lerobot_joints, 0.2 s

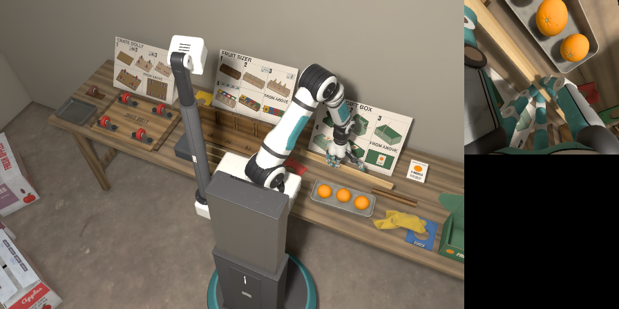R joints 24 34 121 -4 27 -110, 447 -184 140, -5 -2 -100, 1 100 -2, 82, tips 0 -118 127, 9 -4 147, 10 10 148, -10 10 148, -9 -4 147. Torso joints 824. Base. Camera -729 -339 1653, 54 32 -78, 44 -90 -7
{"j1.pos": 24.4, "j2.pos": 34.1, "j3.pos": 120.9, "j4.pos": -4.4, "j5.pos": 27.1, "j6.pos": -110.0, "grip.pos": 52, "thumb_x.pos": 0.0, "thumb_y.pos": -118.4, "thumb_z.pos": 127.2, "index_x.pos": 9.4, "index_y.pos": -4.4, "index_z.pos": 147.3, "middle_x.pos": 10.0, "middle_y.pos": 9.9, "middle_z.pos": 148.3, "ring_x.pos": -9.7, "ring_y.pos": 10.1, "ring_z.pos": 148.4, "little_x.pos": -9.2, "little_y.pos": -4.2, "little_z.pos": 147.2, "t1.pos": 824.0, "forward.pos": 0.0, "left.pos": 0.0, "turn_left.pos": 0.0}

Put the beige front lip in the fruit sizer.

{"j1.pos": 18.5, "j2.pos": 30.9, "j3.pos": 125.5, "j4.pos": -1.8, "j5.pos": 26.1, "j6.pos": -106.5, "grip.pos": 42, "thumb_x.pos": 0.0, "thumb_y.pos": -118.6, "thumb_z.pos": 127.1, "index_x.pos": -5.2, "index_y.pos": -0.6, "index_z.pos": 138.2, "middle_x.pos": 1.9, "middle_y.pos": 4.3, "middle_z.pos": 144.0, "ring_x.pos": -1.6, "ring_y.pos": 4.9, "ring_z.pos": 144.0, "little_x.pos": 5.4, "little_y.pos": -0.5, "little_z.pos": 138.2, "t1.pos": 823.9, "forward.pos": -0.1, "left.pos": 0.0, "turn_left.pos": 0.0}
